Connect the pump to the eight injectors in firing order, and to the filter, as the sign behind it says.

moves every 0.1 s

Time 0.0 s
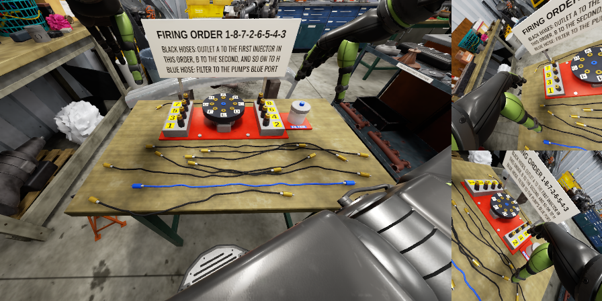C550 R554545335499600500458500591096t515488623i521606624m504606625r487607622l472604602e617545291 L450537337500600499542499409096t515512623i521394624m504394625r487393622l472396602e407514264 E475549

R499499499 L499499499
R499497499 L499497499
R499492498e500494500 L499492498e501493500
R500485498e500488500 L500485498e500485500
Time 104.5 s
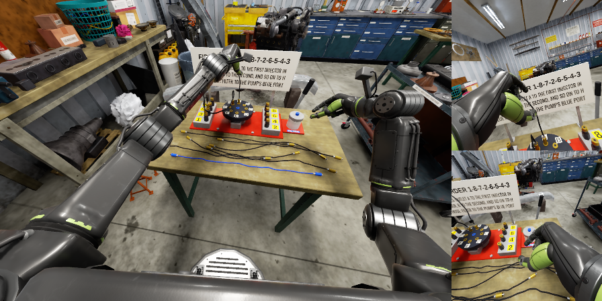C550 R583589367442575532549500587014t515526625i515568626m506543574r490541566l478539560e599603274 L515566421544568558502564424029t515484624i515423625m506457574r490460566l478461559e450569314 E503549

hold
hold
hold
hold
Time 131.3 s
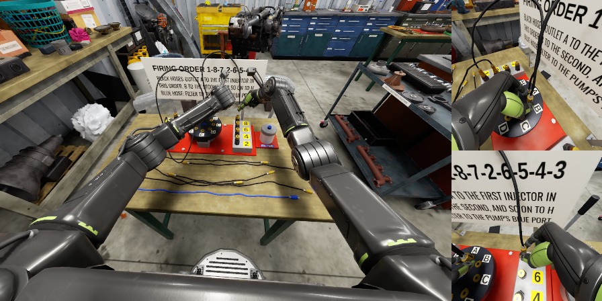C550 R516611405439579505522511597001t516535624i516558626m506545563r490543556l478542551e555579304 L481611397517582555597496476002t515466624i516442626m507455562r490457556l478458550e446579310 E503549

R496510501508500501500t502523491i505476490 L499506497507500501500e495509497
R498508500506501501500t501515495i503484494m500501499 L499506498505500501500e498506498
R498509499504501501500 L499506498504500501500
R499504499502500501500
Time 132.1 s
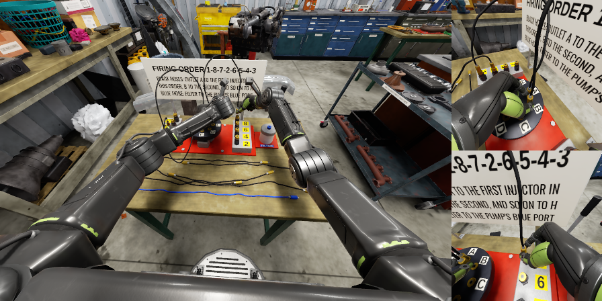C550 R514615406438578511522504598002t515535624i516558626m507546562r490543556l478542551e555585302 L481614397516578560597499476002t515466624i516442626m507455562r490457556l478458550e443582309 E503549

Lt500487496i502514495
R500498497 L500499499
R501498497 L501499500
R501499497 L501498499
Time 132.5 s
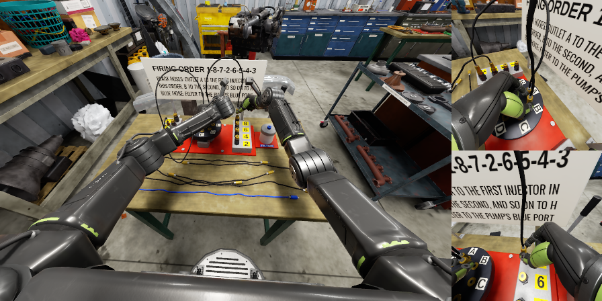C550 R514615406438578511522504598002t515535624i516558626m506546562r490543556l478542551e555585302 L481614397516578560597499476002t514466624i516442626m507455562r490457556l478458550e443582309 E503549

hold
hold
hold
hold
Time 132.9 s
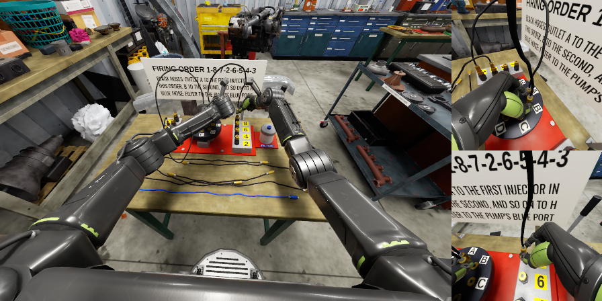C550 R514615406438578511522504598002t515535624i516558626m507546562r490543556l478542551e555585302 L481613397516578560597499476002t514466624i516442626m507455562r490457556l478458550e443582309 E503549

hold
hold
hold
hold
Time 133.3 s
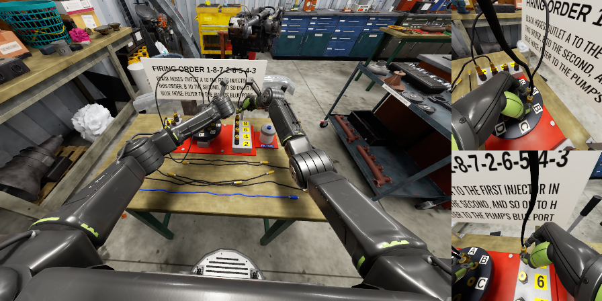C550 R514615406438578511522504598002t515535624i516558626m507546562r490543556l478542551e555585302 L481614397516578560597499476002t514466624i516442626m507455562r490457556l478458550e443582309 E503549

hold
hold
R501499498503500497500 L500500499500500501500
R501500499505500495500 L500502499
R500502499 L500504499
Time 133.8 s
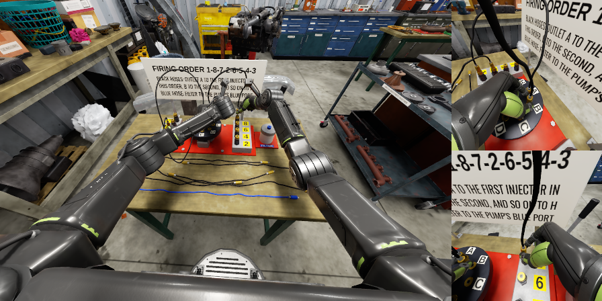C550 R515615406441580513522500598002t515535624i516558626m507546562r490543556l478542551e555587301 L481614397515578560597500476002t514466624i516442626m507455562r490457556l478458550e443582309 E503549

R500503498 L500505498
R500504498 L500504498
R500503498 L500503499
R500502498 L500503499
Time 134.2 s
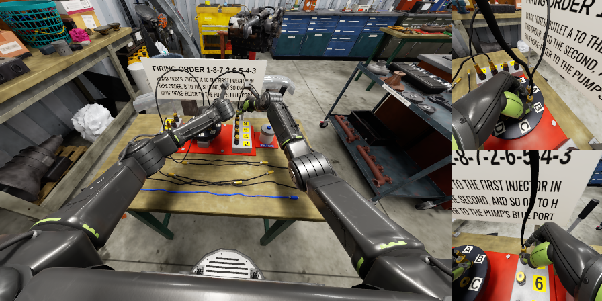C550 R515617406442580514522499598002t515535624i516558626m507546562r490543556l478542551e555587301 L481616397515578560597500476002t514466624i516442626m507455562r490457556l478458550e444583308 E503549

R500503498 L500503498
R500503498 L500503498t502485495i503515494
Rt500517494i502482493m500499501 Lt502482494i503518493
Rt500519493i503479492 Lt502479492i504521491
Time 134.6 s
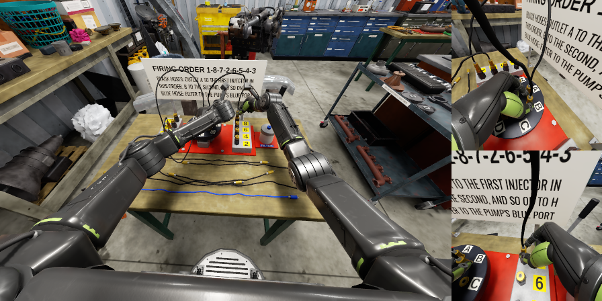C550 R515618407441580514522498598002t516535624i516558626m507545562r490543556l478542551e555588301 L481617397515578561597500476002t515466624i516443625m507455562r490457556l478458550e444584309 E503549

Rt501522491i504476490 Lt502476491i504523490
Rt501525490i505473488 Lt503474489i505526488
Rt502528488i505471486 Lt503471487i505528486
Rt502530487i505468484 Li505528486
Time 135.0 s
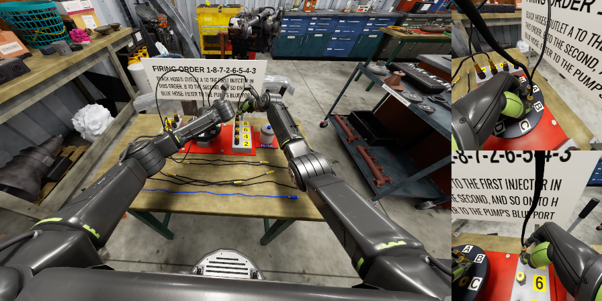C550 R515618407441580514522499598001t515535624i517558626m507545563r490543556l478542551e555588301 L481617397515578560597500476001t515465624i516443626m507455562r490457556l478458550e444584309 E503549

hold
hold
hold
hold
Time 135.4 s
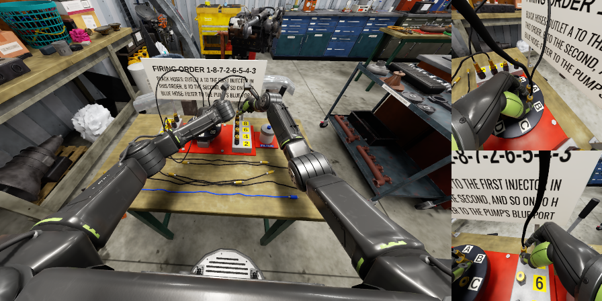C550 R515618407441580514522499598001t514535624i516557626m507545563r490543556l478542551e555587302 L481617397515578560597500476001t515465624i517442626m507455562r490457556l478458550e444584309 E503549

hold
hold
hold
hold
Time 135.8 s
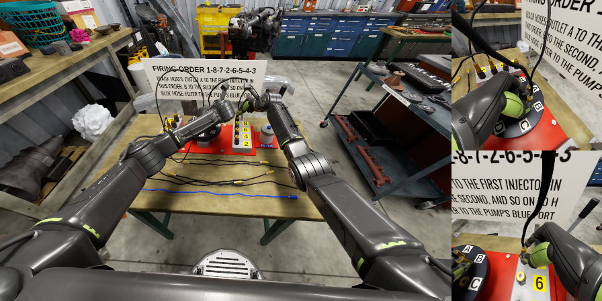C550 R515618407441580514522499598001t514535624i516557626m507545563r490543556l478542551e555587302 L481617397515578560597500476001t515465624i517442626m507455562r490457556l478458550e444584309 E503549

hold
hold
hold
hold
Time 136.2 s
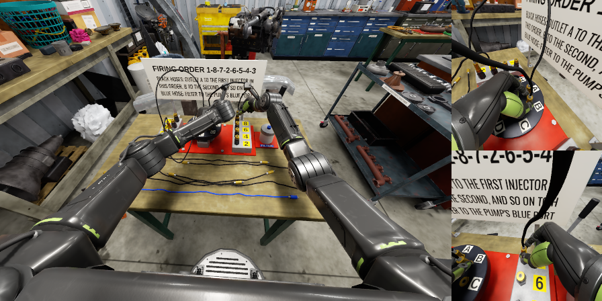C550 R515618407441580514522499598001t514535624i516557626m507545563r490543556l478542551e555587302 L481617397515578560597500476001t515465624i517442626m507455562r490457556l478458550e444584309 E503549

R500504498 L499503499
R501506498t505536482i507464480 L499506499t505467484i506534482
R501509498t505537481i508463479 L499508499t505466482i506535480
R501510498500500499500i508462478 L499509499t505465482i507535480
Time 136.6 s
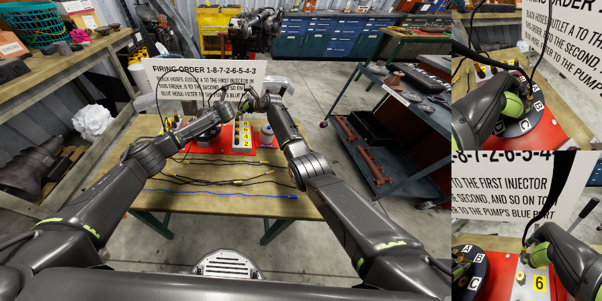C550 R515619407441579515522498598000t515536624i516557626m507545563r490543556l478542551e555588302 L481618398515578561597500476001t515464623i517442626m507455562r490457556l478458550e444584309 E503549

R501511498 L499511499
R501513498 L499511499
hold
hold
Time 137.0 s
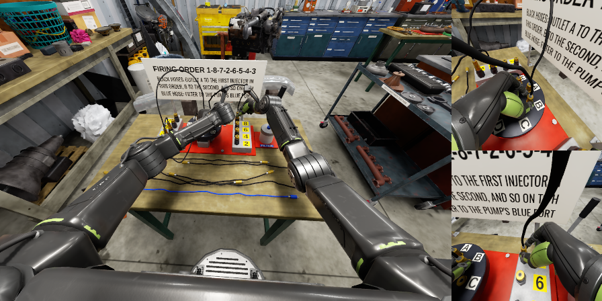C550 R515620407441579515522497598000t516536624i516557626m507545563r490543556l478542551e555588302 L481619398515577561597500476001t516464624i516442626m507455562r490457556l478458550e444585309 E503549

hold
hold
hold
hold
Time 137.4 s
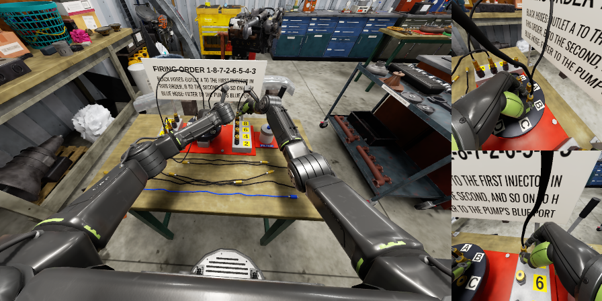C550 R515620407441579515522497598000t516536624i516557626m507545563r490543556l478542551e555588302 L481619398515577561597500476001t516464624i516442626m507455562r490457556l478458550e444585309 E503549

hold
hold
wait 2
R501504498t501521491i504477490 L499504499t501480492i504521491
R500499498t500502499i500498499 L499499499t500498499i500502499
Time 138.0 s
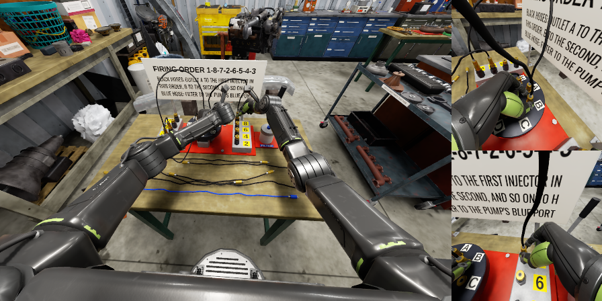C550 R515620407441579515522497598000t516536624i516557626m507545563r490543556l478542551e555588302 L481619398515578561597500476001t516464624i516442626m507455562r490457556l478458550e444585309 E503549

R500499498t500498500i500502500 Lt500502500i500498500
Rt500497500i499504500 L499499498t501504500i500496500
Rt500492500i499509499m500500502r500499502l500499501 Lt501506500i500493500m500500502r500501502l500501501
Rt500492500i499509499r500498504l500498504 L500497498t499506500i499493499m500500504r500502504l501502505
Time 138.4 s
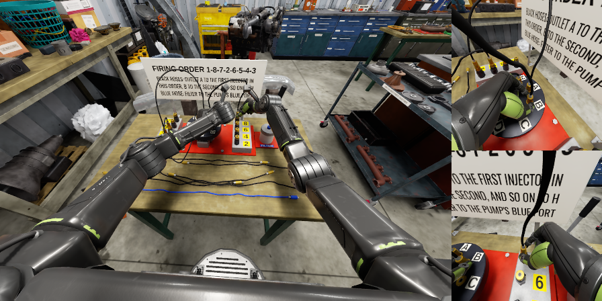C550 R515620406442580514522498598007t515531624i516562626m507545563r490543556l478542551e555588300 L481619397515578560597500476007t516469624i516438626m507455563r490457556l478459551e444585308 E503549

Rt500496500i499505499m500499507r500499503l501497504 L500494498t499504501i499496500m500501508r500503505l500501504
Rt500501500i500501500m500499504r500499506l501498505 L500490497t499501501m500501504r500502506l501501506
Rt500502500i500498500m500497505r500499505l500500503 L499491489500499500500i500501500m500503505r500500504
Rm500499504r500500504l500500503 L499493480500498500500m500501505r500500504l501501504
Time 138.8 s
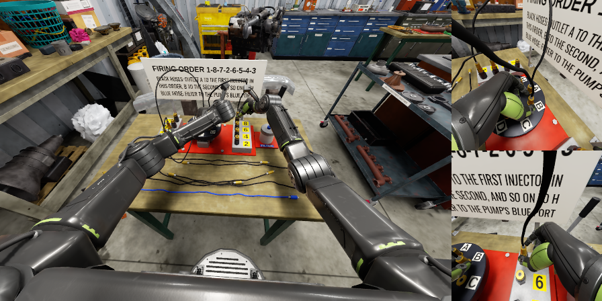C550 R515620406442580514522498598012t515528624i515567626m507543569r490541562l478539556e555589300 L481616395515578560597500477012t515472625i515434626m507456569r490460563l479460557e443585308 E503549

R500498498r500500502l500500503 L498493469l500500502e484505497
Rr500500502l501500502 L497490461500500500500m499499503r500500502l500500502
Rm500501502 L497486455502506501500l500500501
Rl501500501 L498482453504511502500r500500501
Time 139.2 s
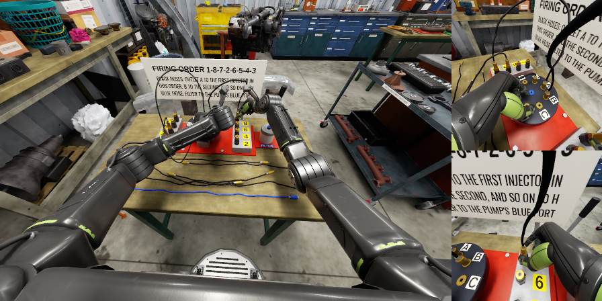C550 R515620406442580514522498598011t515528624i515566625m507543572r490541565l479539559e555589300 L480612380516578561597500475011t515472625i515434625m506457573r490459565l478461559e433588305 E503549

Rl500500501 L500480458505514503500e468502492
Rm499501501 L501479466506516504500t500494500i500504500m500500501e470496494
L502479472506517504500e473494494
L504478477507518504500t500494500i500504500e475492494
